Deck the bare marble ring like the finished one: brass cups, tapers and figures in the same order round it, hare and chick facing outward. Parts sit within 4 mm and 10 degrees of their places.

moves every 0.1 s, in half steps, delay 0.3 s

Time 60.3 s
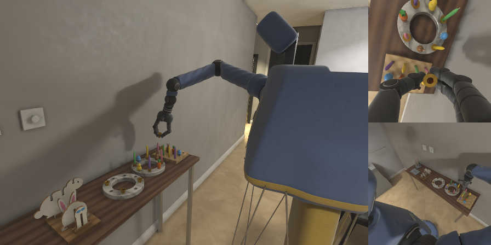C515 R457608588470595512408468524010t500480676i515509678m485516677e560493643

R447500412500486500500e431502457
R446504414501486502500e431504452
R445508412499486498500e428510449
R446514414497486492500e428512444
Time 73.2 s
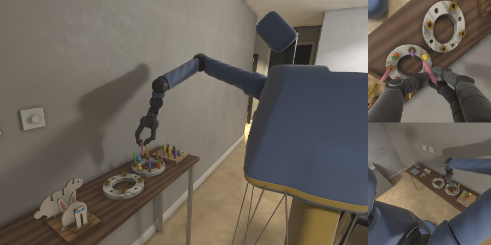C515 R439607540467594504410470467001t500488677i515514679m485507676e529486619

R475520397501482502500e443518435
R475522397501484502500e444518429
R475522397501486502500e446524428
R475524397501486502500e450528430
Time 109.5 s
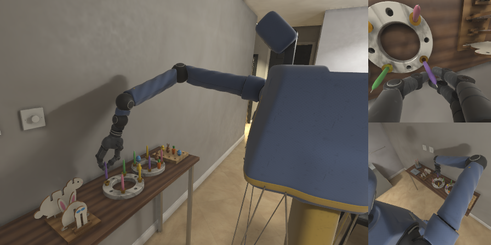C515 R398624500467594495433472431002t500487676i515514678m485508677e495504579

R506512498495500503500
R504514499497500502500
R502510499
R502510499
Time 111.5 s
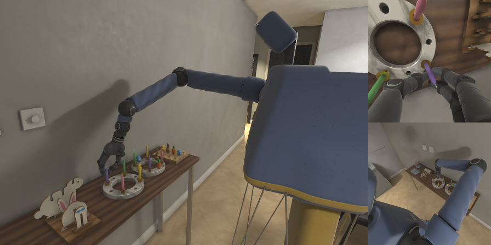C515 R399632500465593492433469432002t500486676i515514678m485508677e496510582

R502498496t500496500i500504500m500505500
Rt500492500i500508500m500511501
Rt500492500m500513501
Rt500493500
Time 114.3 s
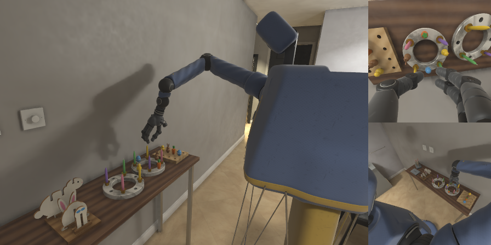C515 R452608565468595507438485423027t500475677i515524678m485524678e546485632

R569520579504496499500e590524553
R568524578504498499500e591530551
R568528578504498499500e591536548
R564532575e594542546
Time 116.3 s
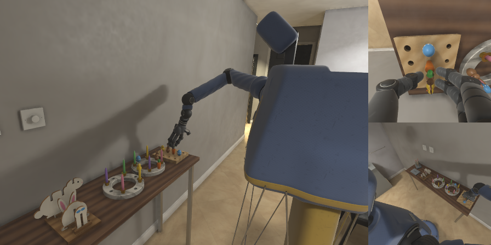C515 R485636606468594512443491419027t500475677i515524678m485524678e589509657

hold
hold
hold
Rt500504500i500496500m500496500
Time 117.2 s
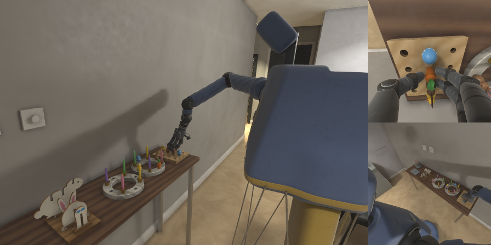C515 R485642606468594512443491419021t500478677i515521678m485521678e589516658

R501496497t500505497i500497498m500496498
R501486497t500505498i500498499m500496499
R501474497t500504499m500497499
R499466496i500497499
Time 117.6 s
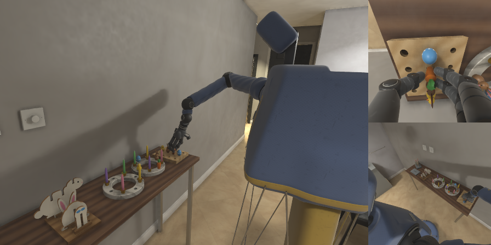C515 R485642606468594512443491419019t500478677i515519678m485520678e589516658

R496462491500498500500
R487454477502496499500
R479446461501494497500
R469436449502494496500e450460482
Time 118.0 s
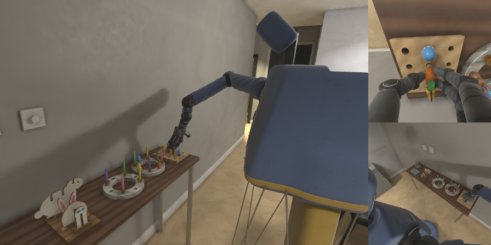C515 R485638606468594512443491419018t500479676i515519678m485520678e590514658

R463428440502494496500e438448474
R461424433501496497500t500504498
R462424431501494497500
R460428431502492499500m500496499
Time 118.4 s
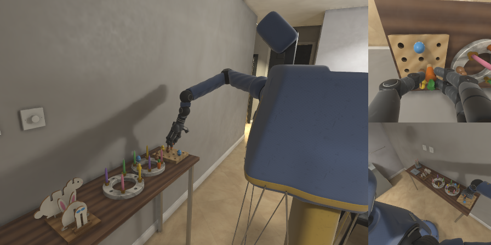C515 R480627599469594511446492416018t500479677i515519678m485520678e583507655

R456436429502492499500t500505499i500496499e434458462
R452444424501490497500e433462460
R452452419499488498500e434470457
R450460416498488501500e435476456
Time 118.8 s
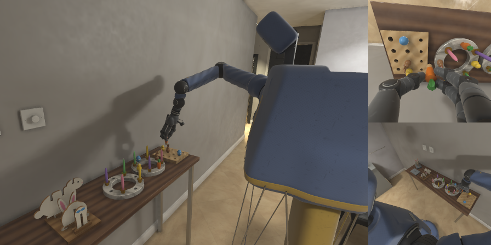C515 R471611584469595511450494414017t500479676i515519678m485520678e568497648

R449466414498488501500e434482455
R450476413498488501500e435484452
R447484412499490503500
R446490411499490503500
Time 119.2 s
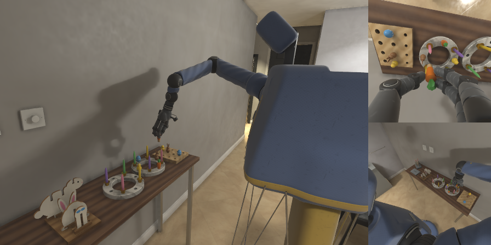C515 R460600566469595508457494410017t500480677i515519678m485520678e552488638

R446496411498490501500
R449502411498488501500e434504443
R448506410499488503500e434506440
R448514410499488503500e437514441
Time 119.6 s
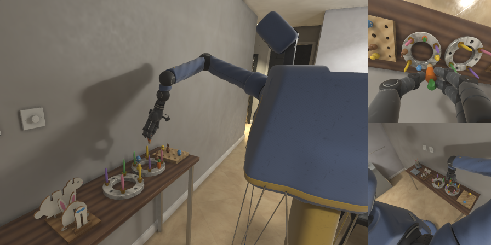C515 R448597547468595505465493407017t500480677i515519678m485520678e536485625

R447522412499490503500
R450528416499490503500
R452536416499488503500
R455544420499488503500e447536441
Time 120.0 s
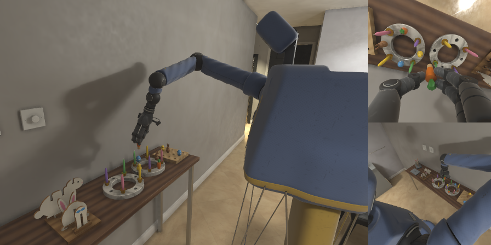C515 R436599527468595502473493404017t500480677i515519678m485520678e521485611

R455550424499490503500e451540444
R457558428498492501500e454550449
R460564431498492501500e456554447
R461566433499494503500e458556444
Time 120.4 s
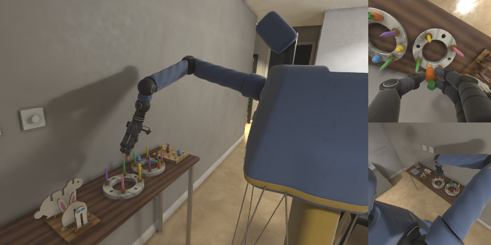C515 R424608509467594499481493402017t500480677i515519678m485520678e507492596

R464566438499494503500e462552441
R470558448499494503500
R478548462499494503500
R489538479
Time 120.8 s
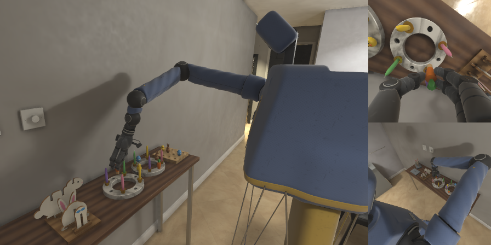C515 R415622494467594496487492401017t500480677i515519678m485520678e497502582

R497528492
R502514499
hold
hold
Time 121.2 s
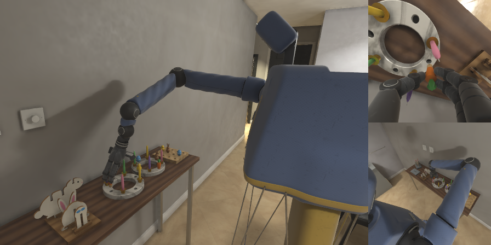C515 R409634485467594495491491401017t500480677i515519678m485520678e492511574

hold
R500506500
R498516501
R500520500
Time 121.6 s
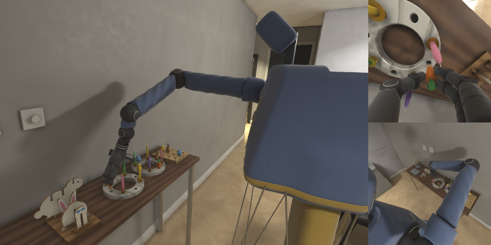C515 R409636485466594495491491401017t500480677i515519678m485520678e492512574

R502514499
R503506498
hold
R501498497
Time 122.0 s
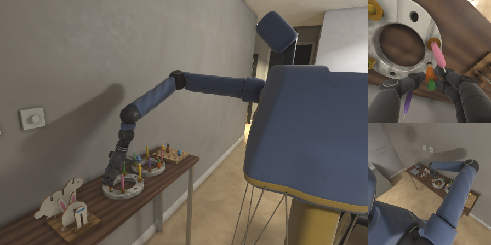C515 R409639485466594495491491401017t500480677i515519678m485520678e491515574

R501498497
hold
R501504497
R501510497
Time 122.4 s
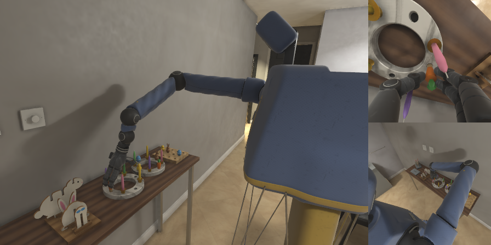C515 R409640485466594495491491401017t500480677i515519678m485520678e491515574

R502512499e498510497
R502512499e498508497
hold
hold
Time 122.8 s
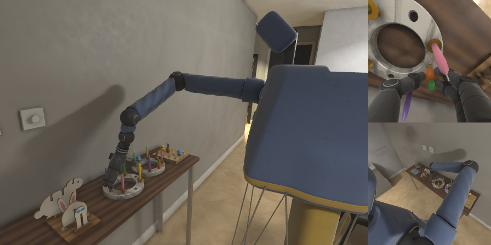C515 R409641485466594495491491401017t500480677i515519678m485520678e491516574

R501498497
hold
Rt500504498i500497499m500497499
Rt500501500i500499500m500499500
Rt500499500i500501500m500501500
Rt500498500i500502500m500502500
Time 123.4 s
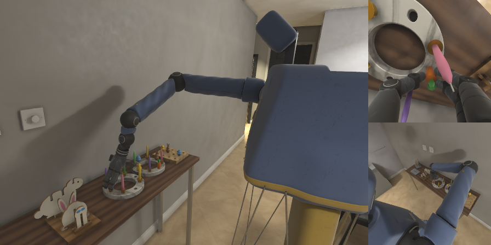C515 R409643485466594495491491401018t500479677i515519678m485520678e491517573

Rt500497500i500504500m500504500
Rt500496500i500505500m500505500
Rt500493500i500507500m500506500
Ri500505500
hold
Rt500499500
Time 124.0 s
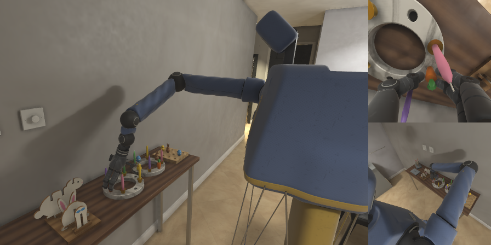C515 R409643485466594495491491401024t500476677i515523678m485523678e491517573

R502494499
R501480497
R501462497
R502444499501500497500
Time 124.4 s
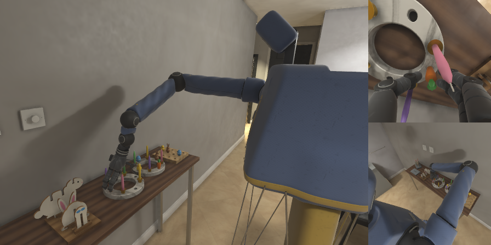C515 R409643485466594495491491401034t500471677i515527678m485528678e491517573

R506432506e509460511
R513428527502502499500e519452528
R523432554502504499500e527454545
R531440573502506499500e536458558
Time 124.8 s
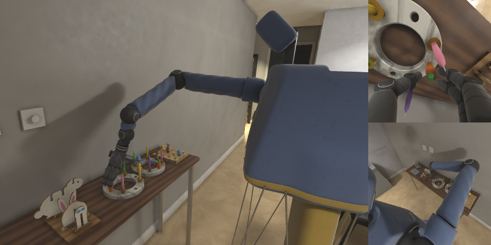C515 R409636485467594495491491401034t500471677i515528678m485528678e492513574

R536452584503506498500
R538462590503506498500
R539468592503508501500e547480572
R540476594503510501500e550480570
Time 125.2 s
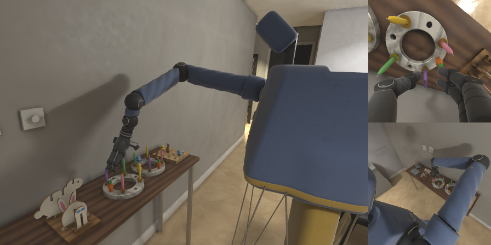C515 R414621497467594496488492401034t500471677i515528678m485528678e498501584

R541480595503510501500e554482568
R541486595504508499500
R541488595503508498500
R541490595502508499500
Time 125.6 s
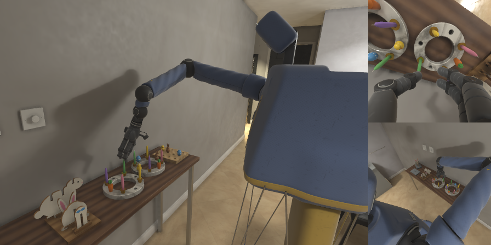C515 R422614518466594500482494402034t500471677i515528678m485528678e509495600

R541494595502508499500e559500562
R542496597503508498500e562496558
R541496595503508498500e563502557
R541498595503508498500e566506557
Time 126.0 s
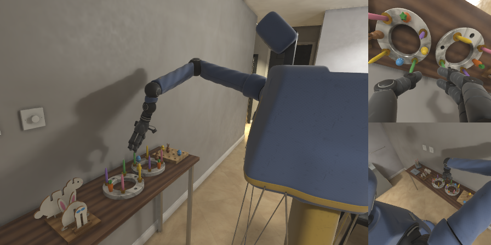C515 R431612540466594504476495403034t500471677i515528678m485528678e523494616

R541498595503508498500e567506554
R541500595503508498500e570504552
R541502595503508498500e565508544
R541502595505510492500e554506534
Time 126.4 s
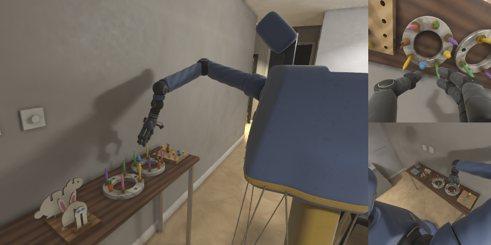C515 R440612562468594507470497405034t500471677i515528678m485528678e538493629

R538502595506510487500e540502524
R535504594508512483500e522498512
R537508593510512479500e510498505
R537512593508510480500e513504508
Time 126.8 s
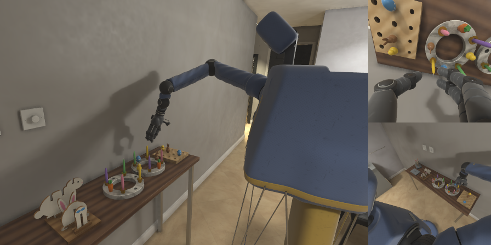C515 R449613585471595511464500407034t500471677i515528678m485528678e552494639

R536518589507508486500e519512514
R532526570505506490500e516518513
R522532548e504520507
R509534521503502498500
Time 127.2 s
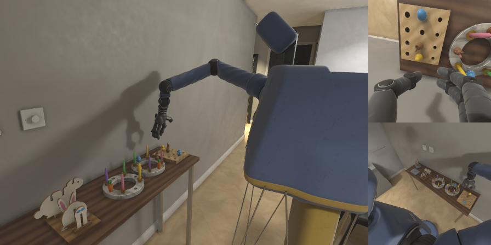C515 R458615607485597518458510410034t500471677i515528678m485528678e558493642

R502532503
R501518494
R502502496
hold
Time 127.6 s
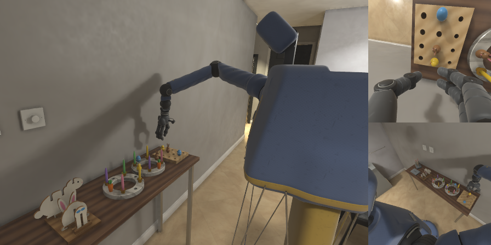C515 R462623619491598520456514411034t500471677i515528678m485528678e560496644

hold
R499512496t500501500i500499500m500499500
R496532493
R497552495
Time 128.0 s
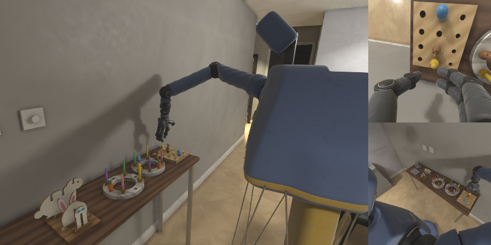C515 R463626619491597521455514412034t500471677i515528678m485528678e559498644

R501562497
R503560498e483532497
R502548496e486528497
R502532496e493526500
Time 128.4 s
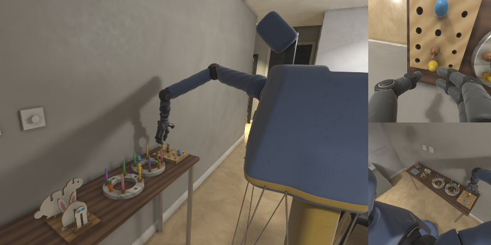C515 R462633618491597521455515412033t500472677i515527678m485527678e557502644

R502522499
R502510499
R501500497
Ri500501500
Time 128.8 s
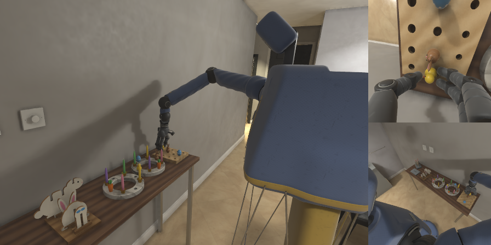C515 R462644618491597521455515412033t500472677i515527678m485527678e554508643

hold
Ri500502501
R503498498
R506498498
Ri500503501
hold
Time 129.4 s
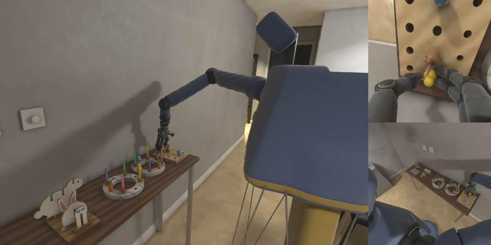C515 R462646618491597520455514412032t500472677i515526678m485527678e554509644

hold
Rt500505500i500496501m500495500
Ri500496500
Rt500505500i500495500m500495500
Rt500505500i500495500m500495500
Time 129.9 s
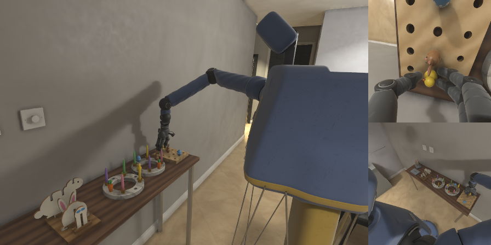C515 R463646618491597520455514412032t500472677i515526678m485527678e555509644

Rt500501500i500495500m500499500
R501498497t500501499i500501500
Rt500504498i500499499m500497498
Rt500508497i500497498m500494498
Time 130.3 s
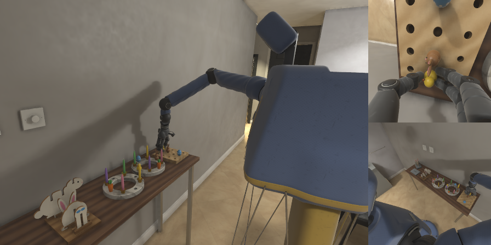C515 R463646618491597520455514412023t500477677i515522678m485522679e555509644

R501492497t500506498i500498499m500495498
R501480497i500497500m500496499
R501468497500498500500
R501464494500496500500i500497499m500495499
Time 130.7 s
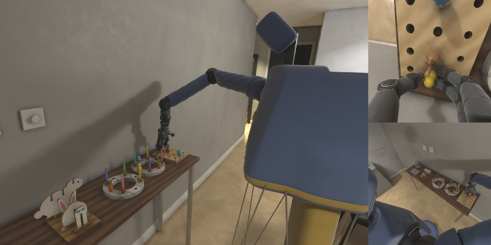C515 R463646618491597521455514412022t500477676i515521677m485522678e554509644

R496460483500492500500
R485452469498482504500e503476498
R475440454497476507500
R469430441498476508500
